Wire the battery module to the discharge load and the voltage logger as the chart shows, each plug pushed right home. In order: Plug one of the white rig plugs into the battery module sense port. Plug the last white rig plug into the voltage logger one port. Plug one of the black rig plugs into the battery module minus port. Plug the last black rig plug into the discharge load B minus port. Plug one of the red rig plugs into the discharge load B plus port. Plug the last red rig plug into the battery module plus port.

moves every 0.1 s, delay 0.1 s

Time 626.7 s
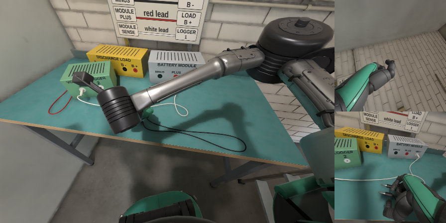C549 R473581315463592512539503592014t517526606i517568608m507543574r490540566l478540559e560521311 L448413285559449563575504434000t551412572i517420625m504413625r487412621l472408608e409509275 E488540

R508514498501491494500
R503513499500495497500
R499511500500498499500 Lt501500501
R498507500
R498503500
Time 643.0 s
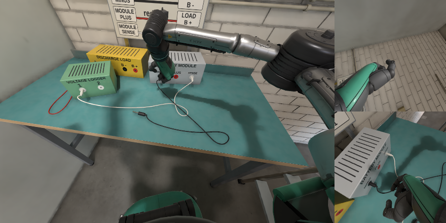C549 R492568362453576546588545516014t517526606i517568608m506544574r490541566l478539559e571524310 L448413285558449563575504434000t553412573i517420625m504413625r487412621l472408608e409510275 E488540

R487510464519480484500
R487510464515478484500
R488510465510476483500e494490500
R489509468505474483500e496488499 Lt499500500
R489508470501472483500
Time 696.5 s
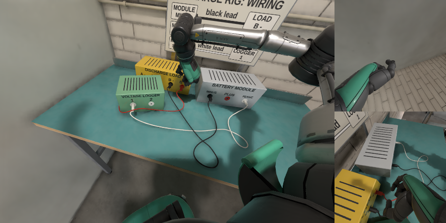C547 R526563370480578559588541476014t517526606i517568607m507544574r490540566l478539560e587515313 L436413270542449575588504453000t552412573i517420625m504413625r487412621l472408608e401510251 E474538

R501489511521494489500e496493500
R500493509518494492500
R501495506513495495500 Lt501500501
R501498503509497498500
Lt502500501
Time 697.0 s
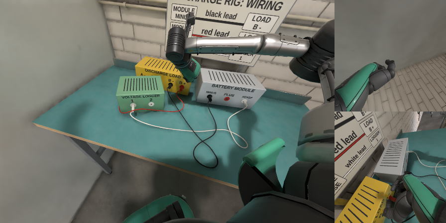C547 R526559375483561577594533495014t517526606i517568607m507544574r490540566l478539560e587514313 L436414271542449575588504453000t551412573i517420625m504413625r487412621l472408608e401510251 E474538

hold
hold
B500500501
B504504510
B511510525
B518516541
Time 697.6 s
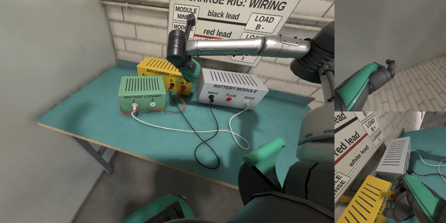C547 R526559375483560578594534495014t517526606i517568607m507544574r490540566l478539560e587515312 L437413270542449575588504453000t553412573i517420625m504413625r487412621l472408608e401511253 E474538

B523522555
R496500501500500499500 Lt499500500 B526525563
B526526564
B525524560
B521520551
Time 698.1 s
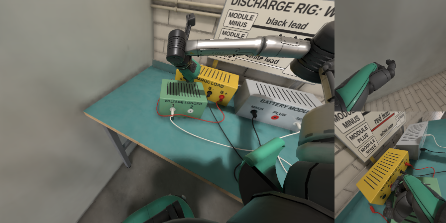C547 R526559375483560578594532495014t517526606i517568607m507544574r490540566l478539560e588514312 L436414271542449575588503453000t552412573i517420625m504413625r487412621l472408608e401510251 E474538

B515514537
Lt499500499 B508507519
hold
R504499499
hold
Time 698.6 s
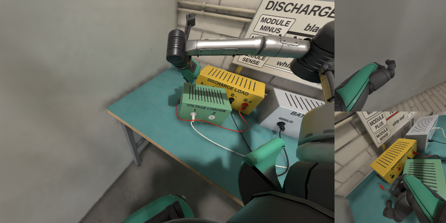C547 R526559375483560578594533495014t517526606i517568607m507544574r490540566l478539560e587514313 L436414271542449575588504453000t551412572i517420625m504413625r487412621l472408608e401510251 E474538

Lt501500501
hold
hold
hold
R502500503500500499500 Lt501500500
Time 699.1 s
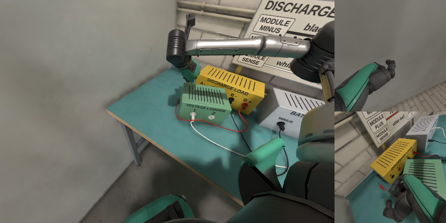C547 R526559375483560578594533495014t517526606i517568607m507544574r490540566l478539560e587514313 L436414271542449575588504453000t552412573i517420625m504413625r487412621l472408608e401510251 E474538

R502500508500499498500
R502502516498497495500
R503504524496496492500
R505507532492495489500
R506509537488494488500
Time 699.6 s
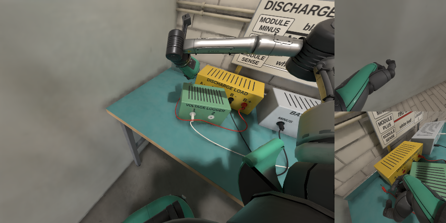C547 R528561386486567573598521499014t517526606i517568607m507544574r490540566l478539560e583514315 L436414271542449575588504453000t553412573i517420625m504413625r487412621l472408608e401510251 E474538

R506511538482493487500 Lt499500500
R505514536478492487500
R504518531477493489500
R504522525478494491500
R502526518482495494500
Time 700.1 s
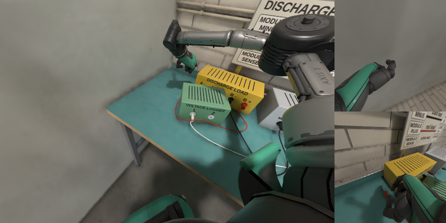C547 R531571402495592539600502507014t517526606i517568607m507544574r490540566l478539560e566516321 L436414271542449575588504454000t552412573i517420625m504413625r487412621l472408608e401510251 E474538

R501529513487496496500 Lt499500499
R501530509492497498500
R500528506
R500521504499500500500
R500514503 Lt501500501
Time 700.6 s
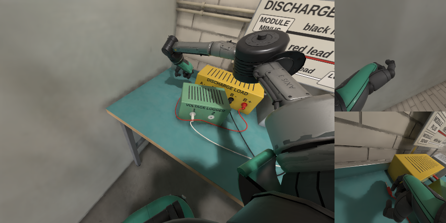C547 R531586406497597525599501511014t517526606i517568607m507544574r490540566l478539560e557524324 L436414271542449575588504453000t551412572i517420625m504413625r487412621l472408608e401510251 E474538

R500507502
R500503501
hold
Lt501500500
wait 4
R500499500 Lt499500500
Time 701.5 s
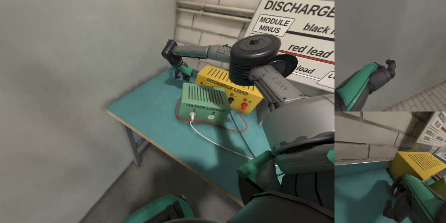C547 R531588407497597525599501511014t517526606i517568607m507544574r490540566l478539560e556526324 L436414271542449575588504453000t553412573i517420625m504413625r487412621l472408608e401510251 E474538

hold
R499499500
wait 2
R501501499501502500500t500497500i499503500
R503502499501504500500t500491501i499509500 Lt499500499
R504503498502507499500t499489505i498514505
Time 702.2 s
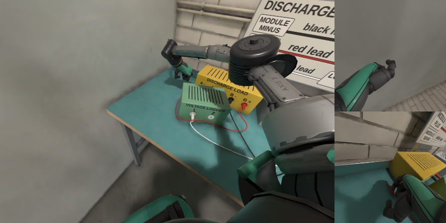C547 R531589407497596526600500509016t517525606i517569607m507544574r490540566l478539560e555526324 L436414271542449575588504453000t552412573i517420625m504413625r487412621l472408608e401510251 E474538

R506504498503510499500t498487508i499511506 Lt499500499
R507506498503512500500i499508506
R507507497503514500500t498495504 Lt501500501
R507506497503513500500
R506505498503511500500
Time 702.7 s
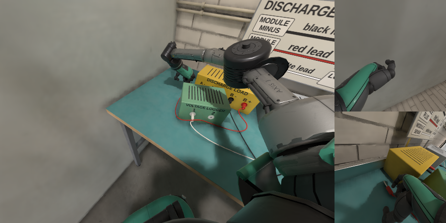C547 R535592406504595531599500488038t515511614i515584614m507544574r490540566l478539560e552529324 L436414271542449575588504453000t551412573i517420625m504413625r487412621l472408608e401510251 E474538

R505504498503509499500t501500500
R503502499502506499500
hold
hold
R501502500
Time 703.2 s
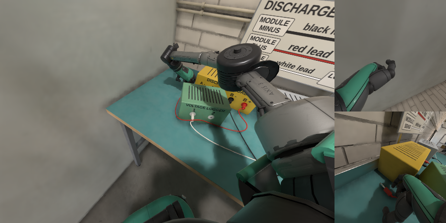C547 R537593406509594533597499477038t515511614i515584615m507544574r490540566l478539560e550531324 L436414271542449575588504453000t552412573i517420625m504413625r487412621l472408608e401510251 E474538

R501505500500500501500
R501508500
R501509500
R500508500
R500507499
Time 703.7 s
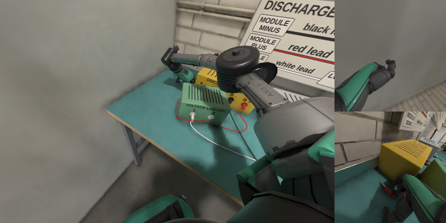C547 R537597406508594533597500477038t515511614i515584615m507544574r490540566l478539560e549533324 L436414271542449575588504453000t552412573i517420625m504413625r487412621l472408608e401510251 E474538

R500506499
R501504500 Lt499500500
R500502500
Lt499500499
hold
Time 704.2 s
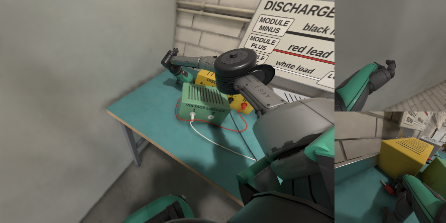C547 R537599406508594534597500477038t516511614i515584615m507544574r490540566l478539560e549534325 L436414271542449575588504453000t551412573i517420625m504413625r487412621l472408608e401510252 E474538

Rt499499500 Lt499500499
Rt499502496i500497496
Rt500508493i501491493 Lt501500501
Rt501512494i501488494 Lt502500501
Rt502511496i502489497
Rt501505498i501494499
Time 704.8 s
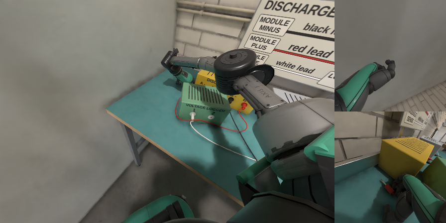C547 R537599406508594533597500477024t516520608i516574608m507544574r490540566l478539560e549534324 L436414271542449575588504453000t552412573i517420625m504413625r487412621l472408608e401510251 E474538

Ri501495499
hold
Ri500498500
Rt501503500
Rt500501500i500499500r500500499l501500499
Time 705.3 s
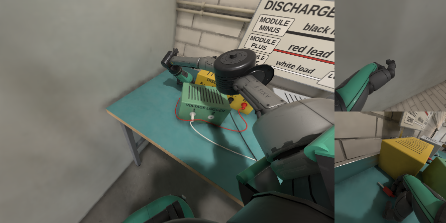C547 R537599406508594533597500477018t517523606i517568607m507544574r490540566l478539560e549534324 L436414271542449575588504453000t552412573i517420625m504413625r487412621l472408608e401510251 E474538

Rt501504499i501495498m500500498r500500498l501500498
Rt500501500i500499500m499500501r501500500l501500500
Rt500502500i500498500m499500500r500501500l500500499
R500501500t500500501i499503501m500500502r500500501l500500501 Lt499500500
R500502500
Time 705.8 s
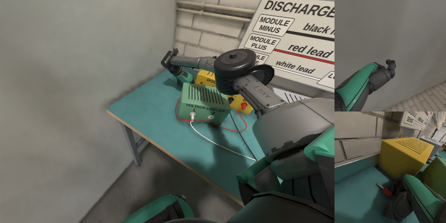C547 R537599406508594533597500477013t517526606i518565607m506544574r490540566l479539559e549534324 L436414271542449575588504453000t552412573i517420625m504413625r487412621l472408608e401510251 E474538

R500503500
R499503500
R498503500 Lt499500499
R497502500
R497501501
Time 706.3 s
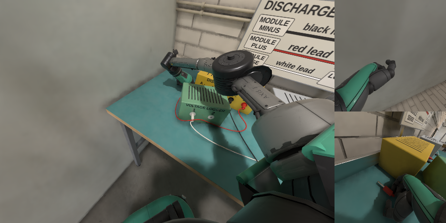C547 R536601406508594533597500477014t517526607i517568608m507544575r490540566l479539560e548535324 L436414271542449575588504453000t551412573i517420625m504413625r487412621l472408608e401510251 E474538

R497501501 Lt501500501
R497501500
R498502500 Lt502500501
R499503500
R499504500
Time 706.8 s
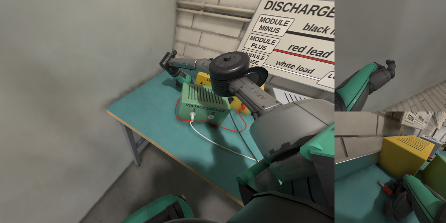C547 R535601406508594533597500477013t518527606i517568607m507544575r490540566l479539560e546536324 L436414271542449575588504453000t552412573i517420625m504413625r487412621l472408608e401510252 E474538

hold
Rt499498501
Ri500499501
hold
R500503501
R501502505499504500500t499498502
R502500509500508500500t499498502 Lt499500500
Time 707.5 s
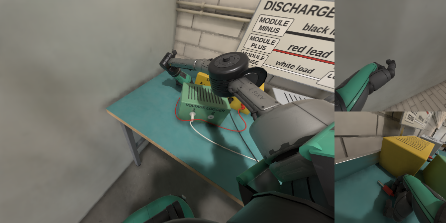C547 R535601407508594533597500475013t517527606i517567608m507544575r490540566l479539560e543538324 L436414270542449575588504453000t553412573i517420625m504413625r487412621l472408608e401510252 E474538

R501499507500507500500t500498502
R501500502t500498501
hold
Lt499500499
hold
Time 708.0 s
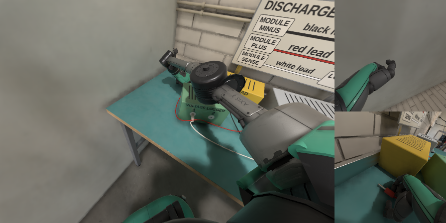C547 R536601408510594532595501469016t517525607i517567608m507544575r490540566l479539560e534542322 L436414270542449575588504453000t552413573i517420625m504413625r487412621l472408608e401510251 E474538

hold
Rt501501500 Lt499500499
Lt499500500
Rt501501500 Lt501500501
hold
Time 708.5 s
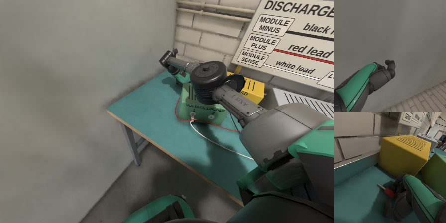C547 R536601408510594532595501469015t517525607i517567608m507544575r490540566l479539560e534542322 L436414271542449575588504453000t550412572i517420625m504413625r487412621l472408608e401510251 E474538

Lt502500501
Rt500501500
Rt500505500i500496500
Ri501494500
Rt500505500
R500500500i501494499
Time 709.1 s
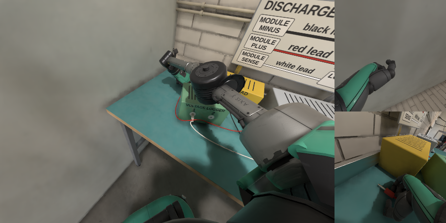C547 R536601408510594532595501469010t517529607i518563608m507544575r490540566l479539560e534542322 L436414271542449575588504453000t552413573i517420625m504413625r487412621l472408608e401510251 E474538

Ri501494500
Rt500502500
Rt500500499i500498499
Rt501509496i501491495m500500498r500500498l500500498
Rt502516492i503485491m500500497r500500497
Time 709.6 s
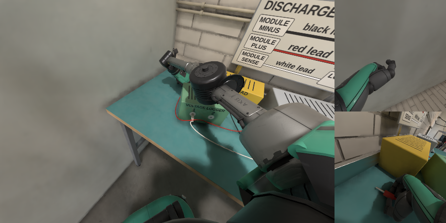C547 R536601408510594532595501469006t517530607i518558608m507544575r490540566l479539560e534542322 L436414271542449575588504453000t552412573i517420625m504413625r487412621l472408608e401510251 E474538

Rl501500497
Rt501510495i502490495m500500497r500500497l501501497 Lt499500499
Rt501508496i502492496m500500497r500500497
Rm500500497l500500498
Rm500500497r500500497l500500498 Lt499500499
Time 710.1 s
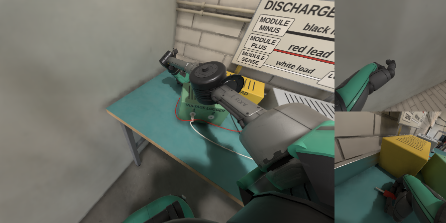C547 R536601408510594532595501469003t518533606i519558608m507544570r490540561l479540555e534542322 L436414271542449575588504453000t552413573i517420625m504413625r487412621l472408608e401510251 E474538

Ri501490495m500500497l500500498
Lt499500500
Rm500500497r500501497l500501498 Lt501500501
hold
Rm500500497l500501498
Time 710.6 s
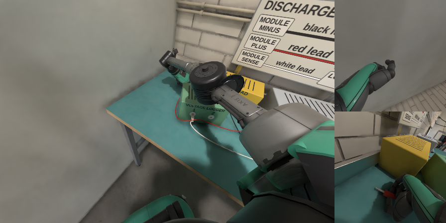C547 R536601408510594532595500469003t518533606i519558608m507544566r490541558l479540553e534542322 L436414271542449575588504453000t551412572i517420625m504413625r487412621l472408608e401510251 E474538

hold
Rt500508496m500501498r499501499l500501499
R500499500
hold
R500498500r500502499
R500496500
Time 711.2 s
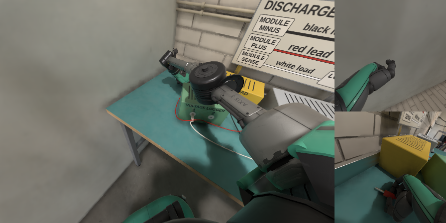C547 R536601408510594532595501469003t517533607i519558608m507545563r490542556l478542551e534542322 L436414271542449575588504453000t552412573i517420625m504413625r487412621l472408608e401510251 E474538

R500494500
R501491499
R501486499
R501483500
R500483500
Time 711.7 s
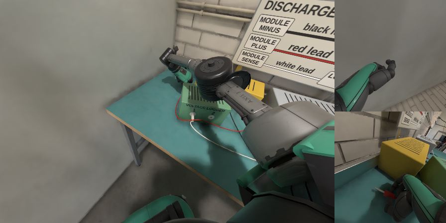C547 R536596408510594532595500469003t517533607i519558608m507545563r490543556l478542551e538537323 L436414271542449575588504453000t552412573i517420625m504413625r487412621l472408608e401510251 E474538

R500485500 Lt499500500
R500491500
hold
Lt499500499
hold
R500499499
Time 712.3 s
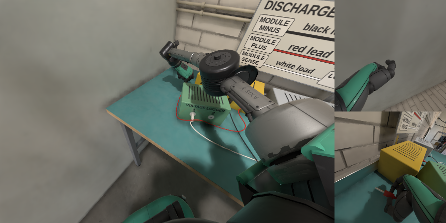C547 R536591408510594532595501469003t517533607i519558608m507545563r490543556l478542551e539535323 L436414271542449575588504453000t551412572i517420625m504413625r487412621l472408608e401510251 E474538

R500494499 Lt501500501
R500486500 Lt502500501
R500475500
R499467498
R496463493502500500500
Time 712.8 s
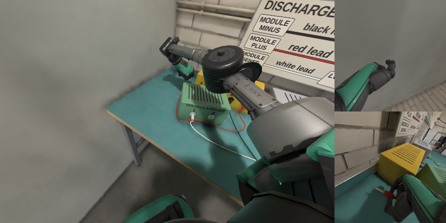C547 R536583408510594532595501469003t517533607i519558608m507545563r490543556l478542551e541529323 L436414271542449575588504453000t552412573i517420625m504413625r487412621l472408608e401510251 E474538

R492465486504499501500
R486472477505498502500e534470497
R480480469506497503500t501510495i502488494e532472495
R475487462508495504500t502512494i503486493e534480494
R472491457508494505500t502514492i503485491e530487495
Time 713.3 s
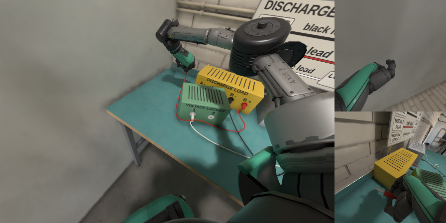C547 R528568398506591542596506473003t517533607i518558608m507545563r490543556l478542551e558515322 L436414271542449575588504453000t552412573i517420625m504413625r487412621l472408608e401510251 E474538

R471494456508494505500t502516491i503484490e522490494
R471496456508493506500t502518490i504482489
R471498456508491506500i504482488 Lt499500500
R471499456508490505500
R471499457507489505500
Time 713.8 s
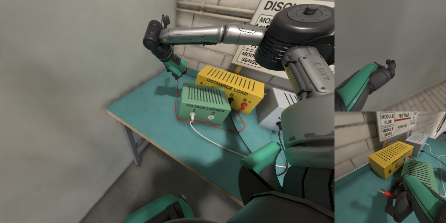C547 R512565375491582557598518489003t517533606i518557608m507545563r490543556l478542551e567511319 L436414271542449575588504453000t552412573i517420625m504413625r487412621l472408608e401511251 E474538

R471499457507488506500
R471499456507487506500
R471499457506486505500e496493499 Lt499500499
R472499458506485504500
R473499459506485504500 Lt501500500
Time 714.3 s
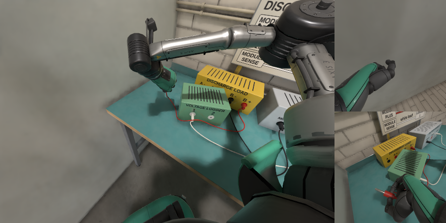C547 R496564352470571563595526516003t517533606i518557608m507545563r490543556l478542551e566509319 L436414271542449575588504453000t551412573i517420625m504413625r487412621l472408608e401511251 E474538

R477500464506487504500
R481500472505489504500i504482489
R487499481503492503500t502513493i503486492
R493499489501496501500t502508496i502490495m500501499
R497500495500498500500
